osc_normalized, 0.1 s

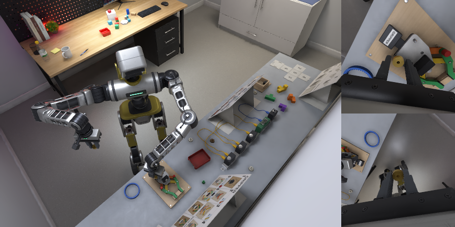R 371 -259 347, 0 0 -100, -27 -96 0, 25. L 479 8 56, 0 0 -100, 58 82 0, 33. Base. Camera 1029 25 1303, -62 11 -78, 24 97 -5

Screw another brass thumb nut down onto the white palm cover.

[0.000, 0.000, 0.000, 0.000, 0.000, 0.000, 1.00, 0.000, 0.000, 0.000, 0.000, -0.003, 0.332, 0.41, 0.000, 0.000, 0.000]
